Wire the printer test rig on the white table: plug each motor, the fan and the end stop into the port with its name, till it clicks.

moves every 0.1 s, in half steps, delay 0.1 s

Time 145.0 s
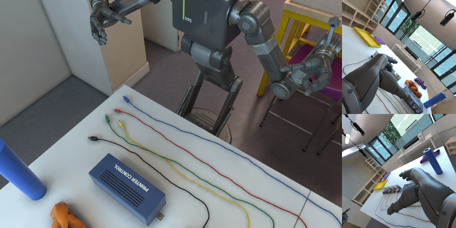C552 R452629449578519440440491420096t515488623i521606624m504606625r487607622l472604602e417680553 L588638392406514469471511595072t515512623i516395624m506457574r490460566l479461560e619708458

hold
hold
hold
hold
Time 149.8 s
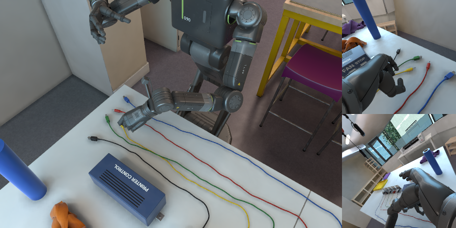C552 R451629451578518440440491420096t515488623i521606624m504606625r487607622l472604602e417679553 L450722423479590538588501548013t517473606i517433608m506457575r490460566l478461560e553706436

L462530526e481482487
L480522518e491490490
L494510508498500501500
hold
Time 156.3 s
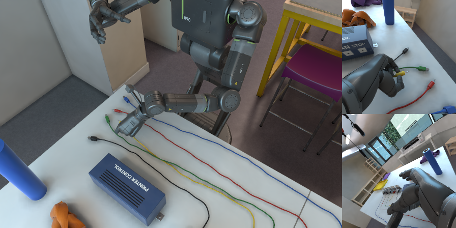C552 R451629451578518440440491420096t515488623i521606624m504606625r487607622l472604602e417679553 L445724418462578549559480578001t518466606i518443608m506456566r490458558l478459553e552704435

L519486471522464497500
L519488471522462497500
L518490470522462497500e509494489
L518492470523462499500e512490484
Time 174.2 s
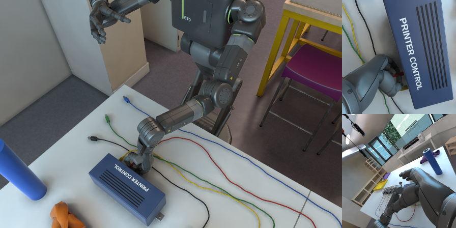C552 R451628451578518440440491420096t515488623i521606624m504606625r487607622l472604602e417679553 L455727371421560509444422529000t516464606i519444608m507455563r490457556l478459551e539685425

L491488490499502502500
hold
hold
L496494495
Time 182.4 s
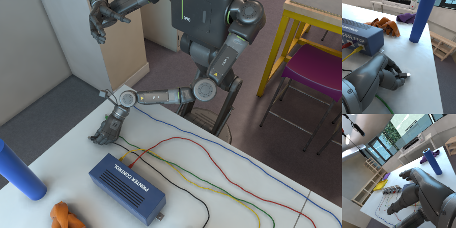C552 R451629451578518440440491420096t515488623i521606624m504606625r487607622l472604602e417679553 L416732408430572501502500600005t515468624i516440626m506457574r490460566l479461559e530694440

Lt500499500i501502500
Lt500493498i501508497m500500499r500500499l500500499
Lt500487496i502514495m500500497r500500497l500500497
Lt501483495i503517494l501500497
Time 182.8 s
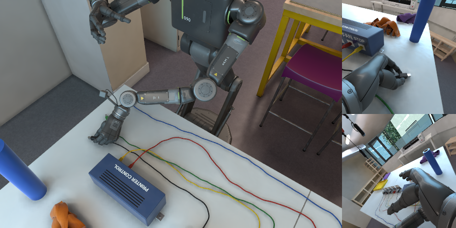C552 R451629451578518440440491420096t515488623i521606624m504606625r487607622l472604602e417679553 L416732408430572501502500600003t516467625i516443626m506456573r490460565l478461558e530694440

Lt500485495i502515495m500500497r500500497
Lt500484495i502516494m500500497r500500497l501499498
L502498499t500488497i501511496m500500497l501499498
Lt500490497i502510497m500500497r500500497l500500498
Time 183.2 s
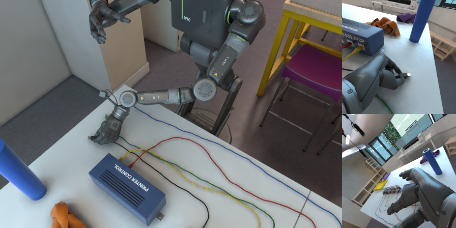C552 R451629451578518440440491420096t515488623i521606624m504606625r487607622l472604602e417679553 L416732408430572501502500600002t516467625i516443626m506456569r490460561l479460555e530694440

L504494499t500488496i502512496m500500497r500500497l500500498
L506484498t500486496i502514495m500500497l500500498
L513472496504498501500t500487496i502513495m500500497r500499497l500499498
L526460490507496502500t500492498i501508497m500500497l500499498
L540458486514492506500m500499498
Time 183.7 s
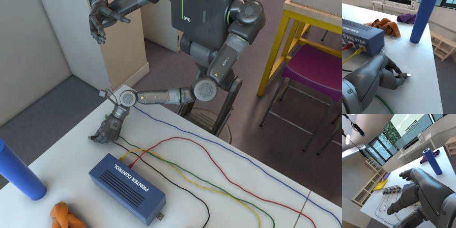C552 R451629451578518440440491420096t515488623i521606624m504606625r487607622l472604602e417679553 L418729407430572502501499600002t515467625i516443626m507456565r490459558l479459552e532694438

L549466481524486510500r499498500e540506473
L554472478533482513500m500500501l500500501
L555478475536480514500t500491497i501509497
L555482475536480514500t500491498i501508498
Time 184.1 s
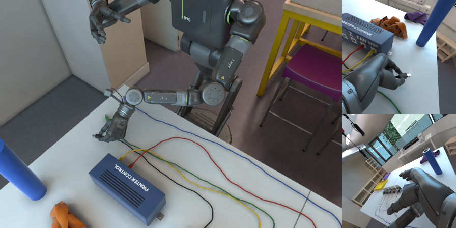C552 R451629451578518440440491420096t515488623i521606624m504606625r487607622l472604602e417679553 L427722403425566506492482598003t515467625i516443626m507456564r490458557l478459552e540696433

L555486475536480514500
L559488474536478514500t501492498
L559490474536478516500e547514490
L559492474536480514500
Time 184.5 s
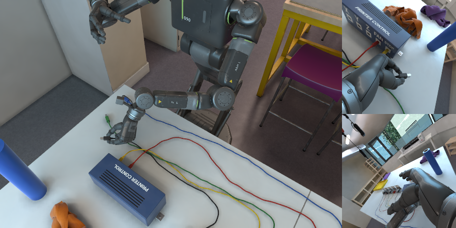C552 R451629451578518440440491420096t515488623i521606624m504606625r487607622l472604602e417679553 L437720399418557510482458589003t515467625i516442626m507456565r490457557l478459552e549700432

L558494472536480514500
L557496474536480514500
L557496474536480516500
L557498474536480516500
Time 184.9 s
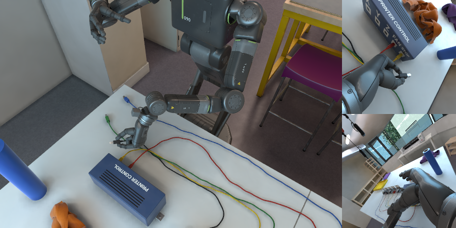C552 R451629451578518440440491420096t515488623i521606624m504606625r487607622l472604602e417679553 L447719393412546511476436573003t515467625i516443626m507456565r490457557l478459552e557702431

L558500472536480514500
L556502473536480514500
L554502471536480514500e537508499
L554506471536478514500e536506502
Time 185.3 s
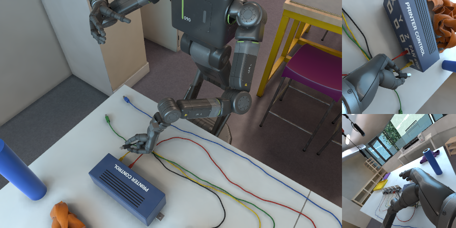C552 R451629451578518440440491420096t515488623i521606624m504606625r487607622l472604602e417679553 L458719388406534508475418552003t515467625i516443626m507456565r490457557l478459552e565705432

L553504469536480514500
L551508470536480514500
L550510466536480514500
L545514463536480514500t500491498i502510497
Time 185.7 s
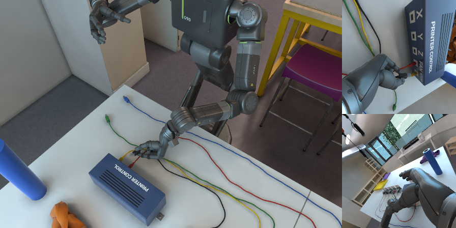C552 R451629450578518440440491420096t515488623i521606624m504606625r487607622l472604602e417679553 L467720382403524502478406527003t516467625i516443626m507456565r490457557l478459552e570706433

L540516459536478514500t500492498i502509497
L526520461536480514500t500491498i502510497
L509520462533480513500t500489497i501511496m500499499
L497514468526484511500t500487496i501512496r500500499l500500499
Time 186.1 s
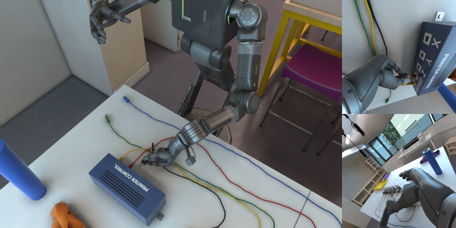C552 R451629450578518440440491420096t515488623i521606624m504606625r487607622l472604602e417679553 L474723373401515493485401501003t515468625i516443626m507456565r490457557l478459552e570706433

L491508478517490507500t501486496i502513495m500499498
L493502490509494503500t501488496i502512496
L497498497t500492497i501508497
Lm500501501l501500500
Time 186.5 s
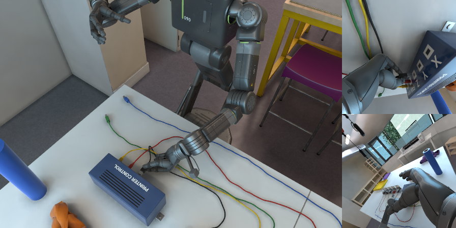C552 R451629450578518440440491420096t515488623i521606624m504606625r487607622l472604602e417679553 L472725369401512487490401489003t515467625i516443626m507455563r490458557l478459552e567706432

Lt500491498r500500501l501500501
hold
L502498499501502502500
L501500496499508502500
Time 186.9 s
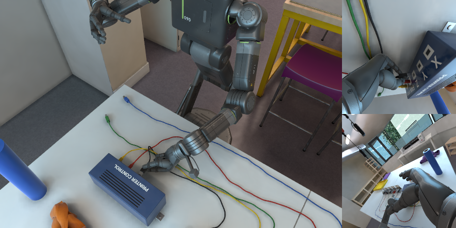C552 R451629450578518440440491420096t515488623i521606624m504606625r487607622l472604602e417679553 L472725369402512487489401489003t515467625i516443626m507456564r490458558l478459552e567705432

L499500490499514504500
L497500489499512502500
L495498489
L493498492500502500500
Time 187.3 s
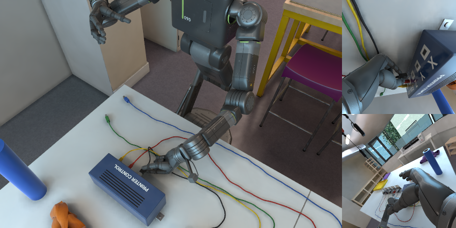C552 R451629450578518440440491420096t515488623i521606624m504606625r487607622l472604602e417679553 L472725367401510494491401490003t515467625i516443626m507456564r490458558l478459552e565703430

L494498493
L496498495
L497496497
L497496497
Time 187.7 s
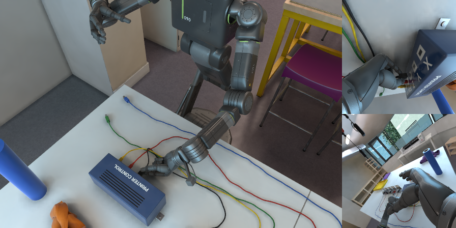C552 R451629450578518440440491420096t515488623i521606624m504606625r487607622l472604602e417679553 L470725366401510495491401490003t515467625i516443626m507456564r490458558l478459552e563702429

L497496497
Lt502491497i502509497m500500501
L499498498t503490497i502511497m499500500
L499498498t503489497i502513496m500500499r500500499l500500499
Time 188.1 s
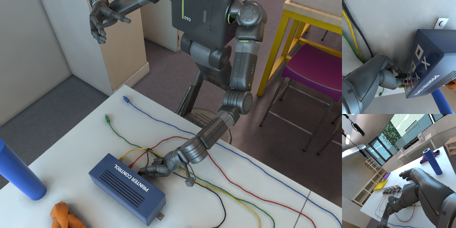C552 R451629451578518440440491420096t515488623i521606624m504606625r487607622l472604602e417679553 L470725365401510495490401490003t514467625i516442626m507456565r490458558l478459552e562701429

Lt503487496i502514495
Lt503486496i502515494r500499498
L499496498t504477492i504523490r500500499
L497494497t505469486i506530484
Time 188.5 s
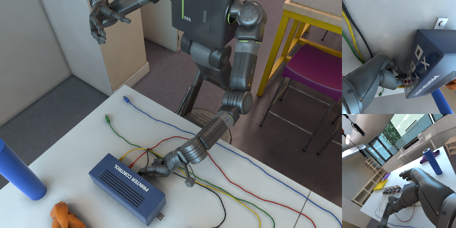C552 R451629450578518440440491420096t515488623i521606624m504606625r487607622l472604602e417679553 L470725365401510495490401490002t514467625i516443626m507456564r490457556l478459551e562701428

L496492495t505468486i506531484
L496490493m500499499r500499500
L496490493
L494488493
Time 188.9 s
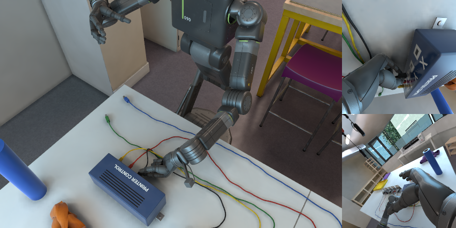C552 R451629450578518440440491420096t515488623i521606624m504606625r487607622l472604602e417679553 L469725364401510495490401489001t514465624i516443626m507455563r490457556l478459551e561700428

L493488492
L493486492
L491486490t507471487r500500499l500499499
L490484488
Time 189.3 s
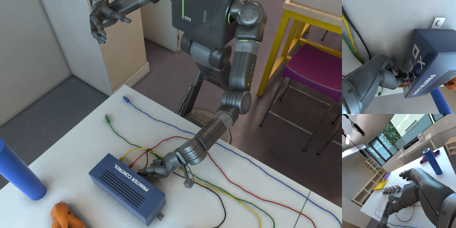C552 R451628451578518440440491420096t515488623i521606624m504606625r487607622l472604602e417679553 L469725364401511495490401489001t514464624i516442626m507455563r490457556l478459551e560699427

L490484486
L488482487
L487482485
L487482483t506472487
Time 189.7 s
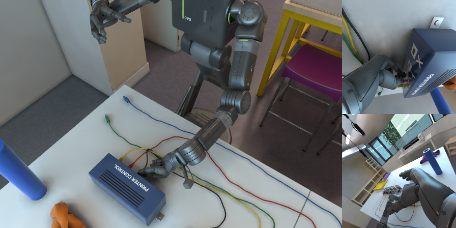C552 R452628451578518440440491420096t515488623i521606624m504606625r487607622l472604602e417679553 L468724363401511495489401489000t512462623i515440627m507455563r490457556l478458550e559698426

L487482485
L488482487
hold
hold
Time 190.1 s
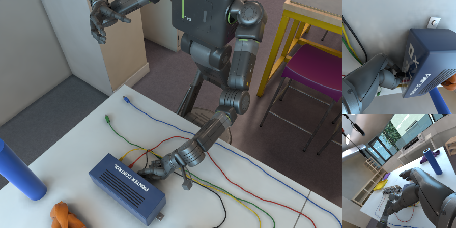C552 R451629450578518440440491420096t515488623i521606624m504606625r487607622l472604602e417679553 L468724362401512495489401489000t511460622i515439627m507455563r490457556l478458550e558697426

hold
L495492497t507475489i507536482
L499500502t505481492i505529488
L501504504t502493498i502510497
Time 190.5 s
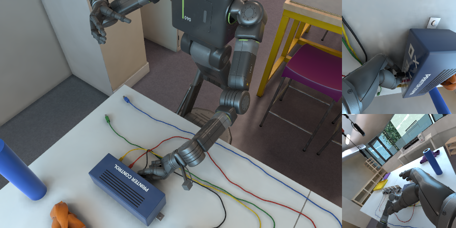C552 R451628450578518440440491420096t515488623i521606624m504606625r487607622l472604602e417679553 L468724362401511495490401489000t511461623i516439627m507455563r490457556l478458550e559698426

L504506505t499500500i500499500
Lt500500499i499498500
L501502504t500500499i499497500
L501500504t500500499i499497500
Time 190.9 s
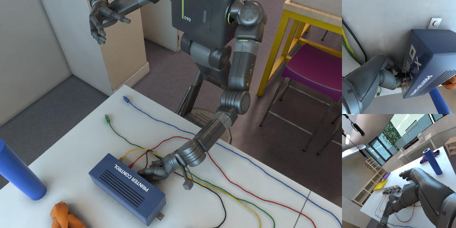C552 R451629450578518440440491420096t515488623i521606624m504606625r487607622l472604602e417679553 L468725363401510495491401490004t511465623i515438627m507455563r490457556l478458550e559699427

Lt500504500i499494500m500500502r500501501l500501501
Lt502506501i499497499m500499504r500501502l501503503
Lt504507501i500499499m500501505r500502506l500501504
Lt503504501i500502499m500502507r500501504l501502504
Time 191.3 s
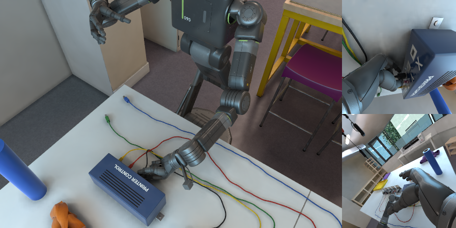C552 R451629450578518440440491420096t515488623i521606624m504606625r487607622l472604602e417679553 L468725363401510495490401490011t513470624i515433626m507454566r490458558l478460553e560699427

Lt502501500r500503504l501501505
Lt501499500m499499503r500502504l500500503
L502496501m499500502l500499503
Lm500500502l500500502
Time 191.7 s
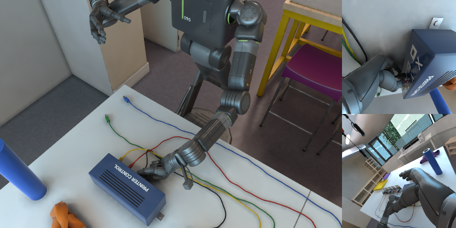C552 R451629450578518440440491420096t515488623i521606624m504606625r487607622l472604602e417679553 L468725363401510495491401490011t515471624i515435626m506456572r490461564l478460558e560699427

L501496502m500501503r500499501
L501496502m500500502r500499501
Lr500499501l501500501
Lr500499501
L507494502
L518490503
L530478508498502501500
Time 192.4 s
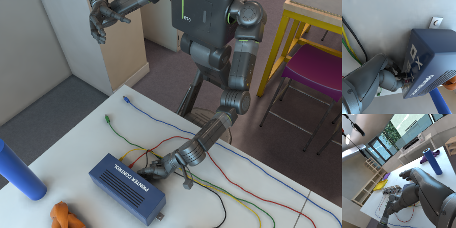C552 R451629450578518440440491420096t515488623i521606624m504606625r487607622l472604602e417679553 L469725363401510495490401490010t515471624i515435626m506456574r490460566l479461560e561700427

L536462514
L533448528492506500500i500502499
L524442537484512501500e542510502
L511450549475520501500t500505501i500497500e539510503
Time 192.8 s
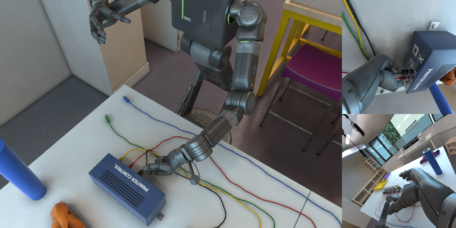C552 R451629450578518440440491420096t515488623i521606624m504606625r487607622l472604602e417679553 L475717366401510497490401493010t515471624i515435625m506456574r490460566l479461560e568702428

L500456556471524500500i500495500
L493462561466526500500t500504500
L490468564465528500500
L487474567465528500500
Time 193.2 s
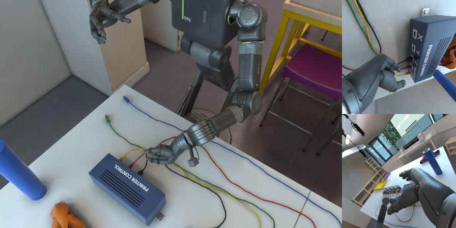C552 R451629450578518440440491420096t515488623i521606624m504606625r487607622l472604602e417679553 L475710377401511510491402515016t515475624i515432625m506456574r490460566l479461560e574704429

L485478567465528500500
L485484567465528500500
L483486568467528502500
L481490568467528502500
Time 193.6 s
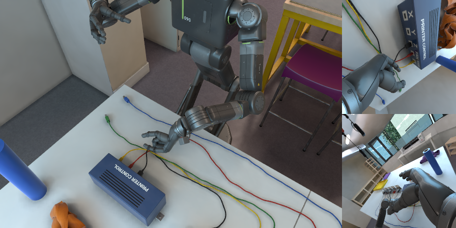C552 R451629450578518440440491420096t515488623i521606624m504606625r487607622l472604602e417679553 L472706391404515525496408539017t515475624i515431625m506456574r490460566l479461560e577706431

L481490568465526500500
L481494568465526500500
L479496569465526500500
L479498569465528500500
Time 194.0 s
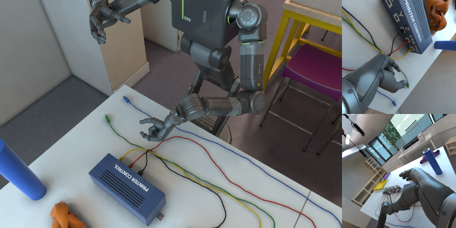C552 R451629450578518440440491420096t515488623i521606624m504606625r487607622l472604602e417679553 L468705404410522537504419559017t515475624i515431625m506456574r490460566l479461560e577707433

L479500569465528500500
L478502567466528500500
L478506567467526502500
L478508567465526502500
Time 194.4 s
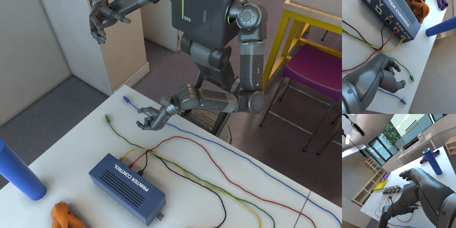C552 R451629450578518440440491420096t515488623i521606624m504606625r487607622l472604602e417679553 L464706417418532547517435574017t515475624i515431625m506456574r490460566l479461560e577708434

L479510569465526500500
L478510567465526500500e490500501
L477512568465528500500
L478516565466528500500
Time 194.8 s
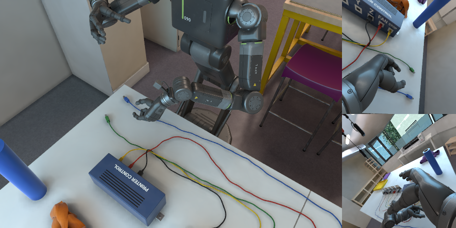C552 R451629451578518440440491420096t515488623i521606624m504606625r487607622l472604602e417679553 L459709431426544551531454583017t515475624i515431625m506456574r490460566l479461560e575709435

L476518566466528500500
L477520563465526500500
L477524563465526500500
L477530561465526500500
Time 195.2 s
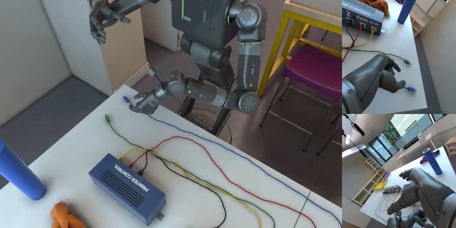C552 R451629450578518440440491420096t515488623i521606624m504606625r487607622l472604602e417679553 L455714443436556552546474585017t515475624i515431625m506456574r490460566l479461560e571710437

L477536557466526500500
L480538550469526501500
L481538541471524500500
L486534529475518501500
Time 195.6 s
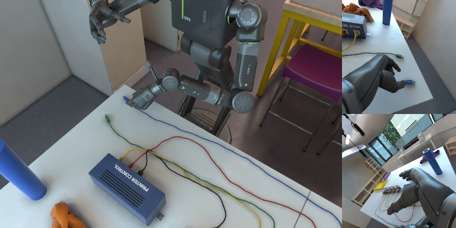C552 R451629451578518440440491420096t515488623i521606624m504606625r487607622l472604602e417679553 L450721453445568549561492579017t515475624i515431625m506456574r490460566l479461560e567711438

L491526517484512501500
L497516509
hold
hold
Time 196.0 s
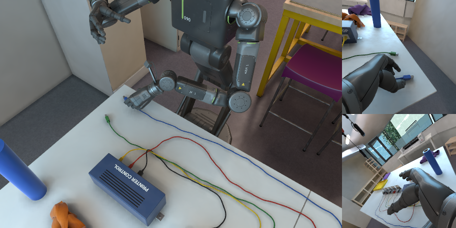C552 R451629451578518440440491420096t515488623i521606624m504606625r487607622l472604602e417679553 L448726457448572546566500575017t515475624i515431625m506456574r490460566l479461560e566711439

hold
hold
hold
L504498499
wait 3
L499504504e498498499
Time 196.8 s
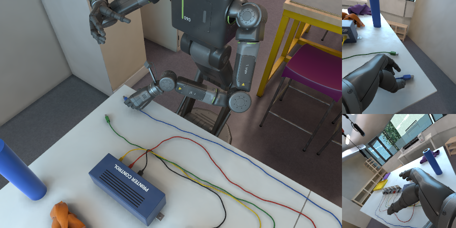C552 R451629451578518440440491420096t515488623i521606624m504606625r487607622l472604602e417679553 L448726456448572546566500575017t515475624i515431625m506456574r490460566l479461560e566711439

L494512508498500501500
L488520514
L484522517t500498500i500502500
L488520516501498502500t500495500i500504500
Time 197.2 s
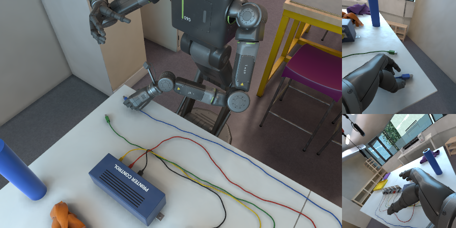C552 R451629451578518440440491420096t515488623i521606624m504606625r487607622l472604602e417679553 L446730459448572546566500575016t515475624i515431625m506456574r490460566l479461560e564712441

L493514511
L497506505t500496500i500504500
Lt500497500i500504500
Lt499497500i500504500
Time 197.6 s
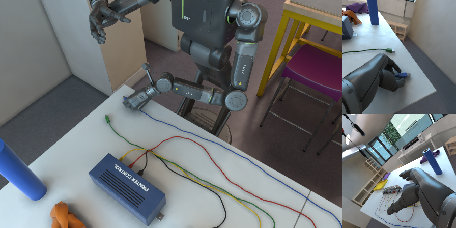C552 R451629451578518440440491420096t515488623i521606624m504606625r487607622l472604602e417679553 L445732460447572545566500576009t516470624i515436625m506456574r490460566l479461560e564713443

Lt499497500i500504500
Lt499496500i500505500
Lt499496500i500505500
Lt499496500i501505500
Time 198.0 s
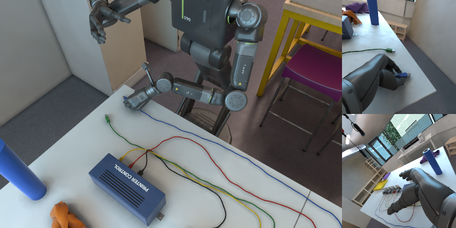C552 R451629451578518440440491420096t515488623i521606624m504606625r487607622l472604602e417679553 L445732460447572545566500576004t516468625i516440626m506456574r490460566l479461560e564713443

Lt499497499i500503499
Lt500492497i502508497m500500498r500500498l500500498
Lt500486495i502513495m500500497r500500497
Lt500490497i502509497l501500497
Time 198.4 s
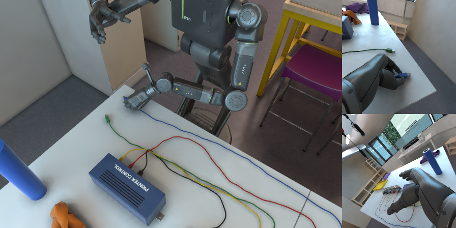C552 R451629451578518440440491420096t515488623i521606624m504606625r487607622l472604602e417679553 L445732460447572545566500576002t516467624i516442625m506456573r490460564l479461558e564713443

L504492499t499494498i500504498m500500497r500500497
L505482494m500500497r500500497l500500498
L509470483502500499500m500500497l500500498
L519462467504496501500t501495499i501506499m500500497r500500497l500500498
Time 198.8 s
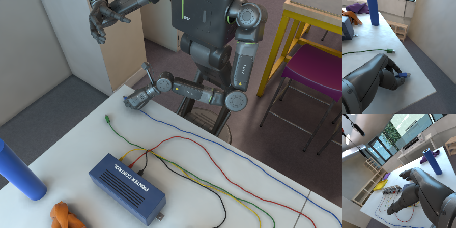C552 R451629451578518440440491420096t515488623i521606624m504606625r487607622l472604602e417679553 L445729459447572545565500576003t515466624i516441625m506456569r490460561l479461556e564712442

L528462454511490501500
L534468446520484502500m500500497r499499498l500499498e534488475
L535476442528480502500e536490481
L536482439532476501500
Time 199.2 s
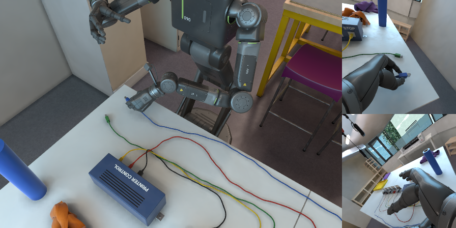C552 R451629451578518440440491420096t515488623i521606624m504606625r487607622l472604602e417679553 L451723449442566548558492581003t516467624i516442626m506456566r490459559l479460553e569710437

L536486439534474500500
L536488439534474502500
L535488437534472502500
L536492439534472502500
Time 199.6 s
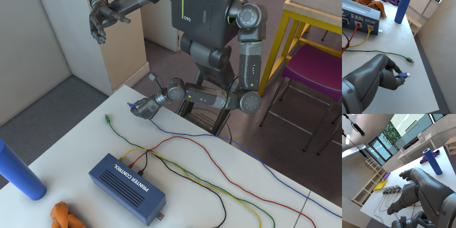C552 R451629451578518440440491420096t515488623i521606624m504606625r487607622l472604602e417679553 L457721437433554551544473586003t516467624i516442626m506456566r490459558l478459553e576710437

L536492439534472502500
L536494439534474502500
L536494439534474502500e527494494
L534496440534474500500e525492493
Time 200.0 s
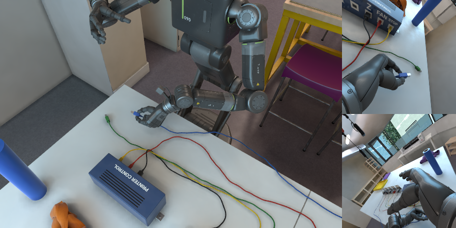C552 R451629451578518440440491420096t515488623i521606624m504606625r487607622l472604602e417679553 L463719425423541549529453584003t516467624i516442626m506456566r490459558l478459553e582710437

L534498440534472500500
L533498438534472502500
L534500440534472502500
L534500440534474500500
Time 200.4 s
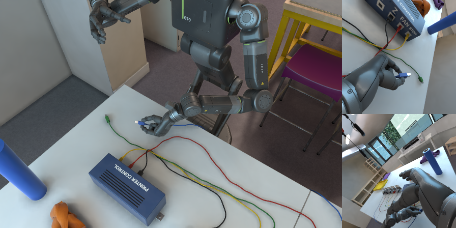C552 R451629450578518440440491420096t515488623i521606624m504606625r487607622l472604602e417679553 L469719412414530542514435575003t516467624i516442626m506456566r490459558l478459553e586709436

L532500440534474500500
L530500439534472502500
L530500439534472502500
L530502441534472502500
